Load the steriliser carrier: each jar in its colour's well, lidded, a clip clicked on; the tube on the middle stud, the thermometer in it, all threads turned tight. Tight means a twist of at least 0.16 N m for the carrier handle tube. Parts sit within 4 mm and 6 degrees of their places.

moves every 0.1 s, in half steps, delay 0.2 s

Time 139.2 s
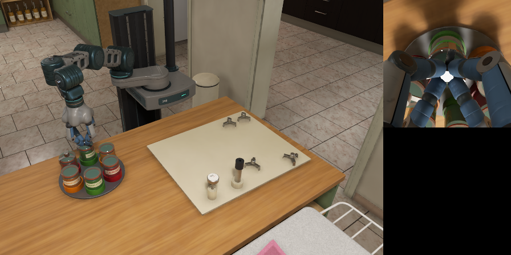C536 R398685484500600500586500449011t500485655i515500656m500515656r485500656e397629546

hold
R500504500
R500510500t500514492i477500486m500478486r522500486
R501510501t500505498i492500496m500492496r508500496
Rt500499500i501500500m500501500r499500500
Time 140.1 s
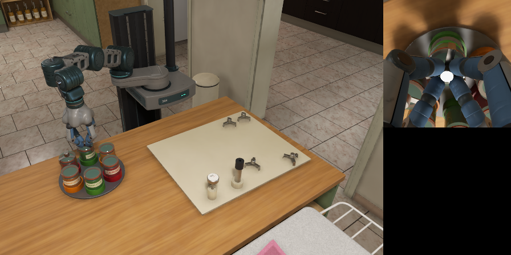C536 R398686484500600500586500449017t500482656i518500657m500518656r482500657e397630546

Rt500496501i505500501m500507501r494500501
R501492501m500506501r498500501
R504476502t500500501
R524466511m500502501
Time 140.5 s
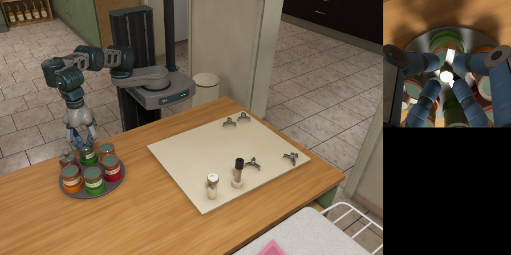C536 R398686484500600500586500449031t500474657i526500657m500524657r474500657e397630546

R557468523m500499500
R586478537
R600488543
R605498545m500499500
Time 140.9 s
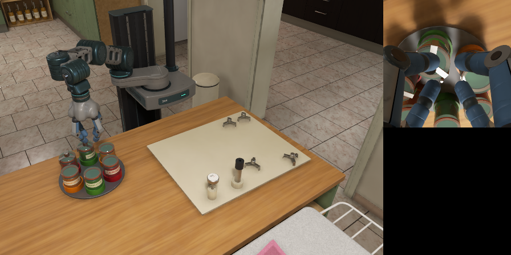C536 R406680487500600500586500449034t500474658i526500657m500527657r474500658e399625548

R605502545501498499500e548498537
R605504545
R606502546
R607504545
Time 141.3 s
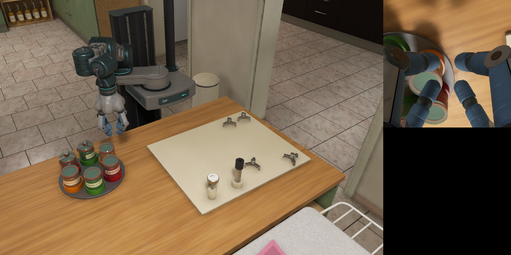C536 R427680496500600500587500450033t500474658i526500657m500526657r474500658e409624555

R606506543
R605506545
R605504545
R605504545
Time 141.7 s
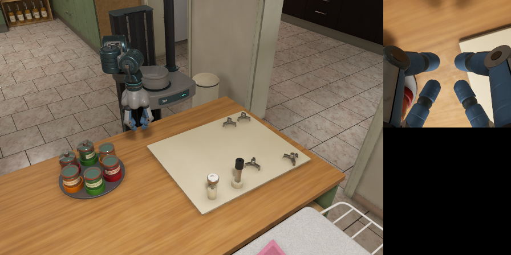C536 R446680505500600500587500450033t500474658i526500657m500526657r474500658e420625561

R605504545
R605506545
R605506545
R605504545
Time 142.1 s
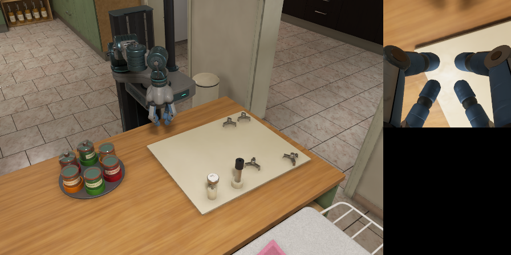C536 R468681514500600500587500450033t500474658i526500657m500526657r474500658e431625565

R605504545500498500500
R605504545
R603504543
R603504543
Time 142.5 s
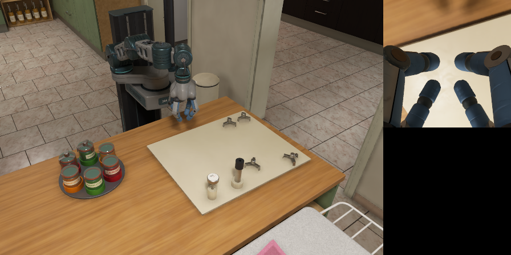C536 R492683524499600500587501450033t500474658i526500657m500526657r474500658e443626566

R603504543
R605506545
R605506545
R603508543
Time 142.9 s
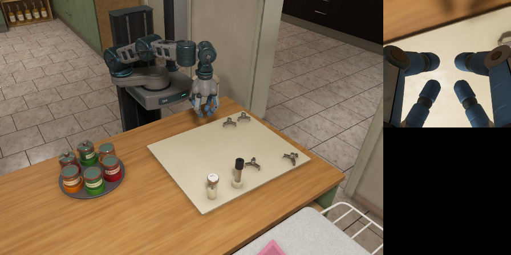C536 R514683534499600500587501451033t500474658i526500657m500526657r474500658e455627566

R599510542500498497500
R584512534
R560514526
R536514515
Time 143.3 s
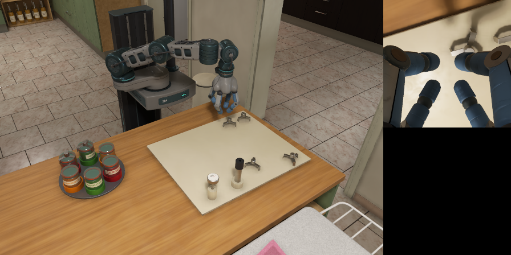C536 R532685541499600501587501451033t500474658i526500657m500526657r474500658e469628565

hold
hold
hold
hold
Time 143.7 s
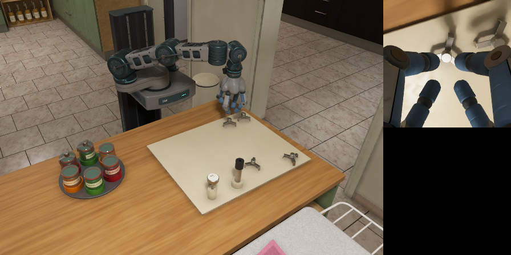C536 R541688545500600501587500451033t500474658i526500657m500526657r474500658e476631564

R500522500
R499546501
R499558501
R500554500t500506500i494500500m500494500r506500500
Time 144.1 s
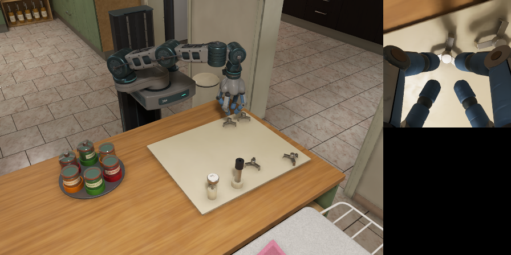C536 R541690545500600500587500451033t500474658i526500657m500526657r474500658e475632564

R500540500t500512500i488500500m500488500r512500500
R500524500m500488500
Rt500506497i491500496m500491496r509500496
Rt500512493i482500489m500482489r519500489
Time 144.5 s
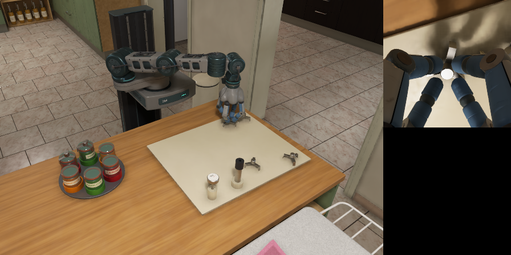C536 R541700545500600500587500451018t500482658i519500658m500519658r481500658e476643565

Rt500519488i472500481m500472481r529500481
Rt500519489i471500481m500471481r529500481
Rr529500480
R499494499
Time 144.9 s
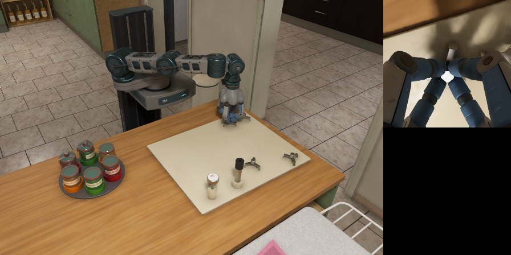C536 R541701545500600500587500451012t500485656i515500656m500516656r485500657e476644565

R493484496
R477474484r529500481
R452468466
R430468451
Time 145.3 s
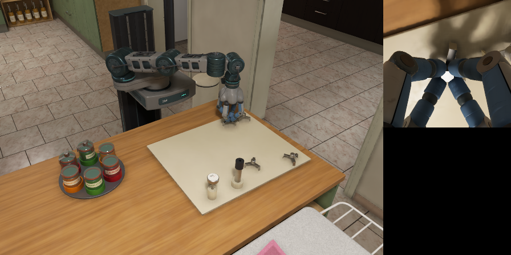C536 R541699545500600500587500451011t500485656i515500656m500516656r485500656e475643565

R417470440
R412474437
R409478434
R407480436
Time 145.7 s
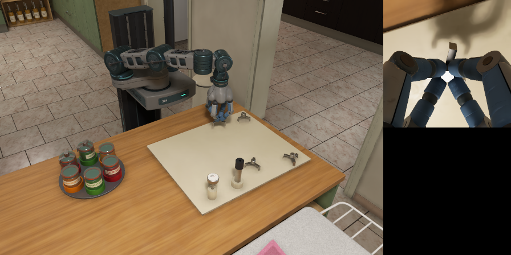C536 R526692534501600500587499451011t500485656i515500656m500516656r485500656e466637563

R409480434
R409480434
R408480433
R406480434
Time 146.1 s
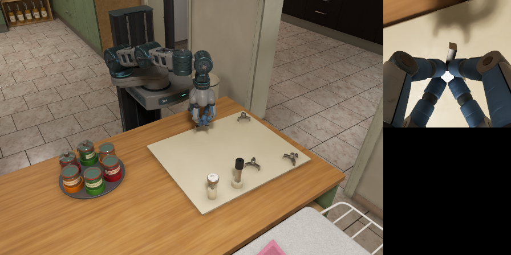C536 R507688521501600500587499451011t500485656i515500656m500516656r485500656e454632560

R409480434499500501500
R409482434
R409482434
R409480434
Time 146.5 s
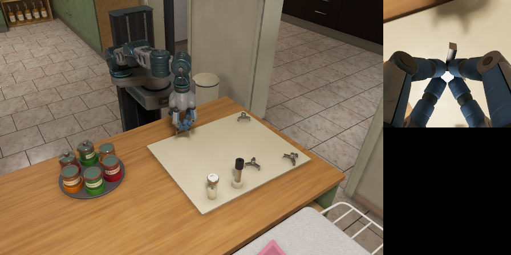C536 R487684507501600500587500451011t500485656i515500656m500516656r485500656e443628555

R409480434
R410480436
R407482436
R407480436
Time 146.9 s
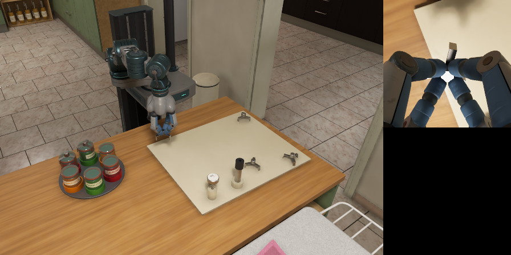C536 R468680493500600500587500451011t500485656i515500656m500516656r485500656e434624549

R409482434
R409482434
R408486433
R409490434
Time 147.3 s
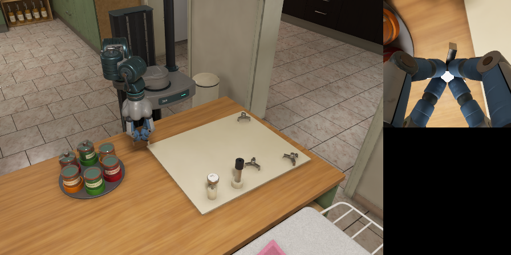C536 R449677480501600500587500451011t500485656i515500656m500516656r485500656e425620542

R413500436
R428510447
R452520463
R472520479
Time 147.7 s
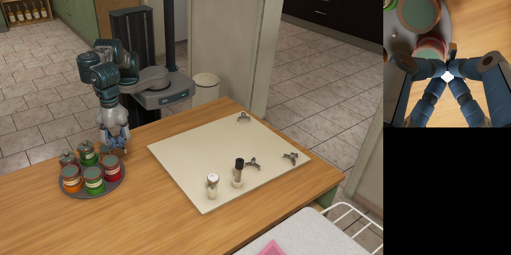C536 R430676467501600501587500451011t500485656i515500656m500516656r485500656e420618533

hold
hold
hold
hold
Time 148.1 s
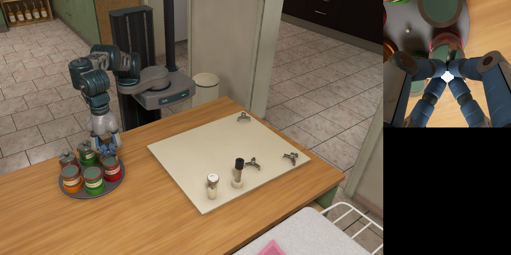C536 R425679463500600500587500451011t500485656i515500656m500516656r485500656e418622529

R501510499
R500518500
R500526500
R499528501
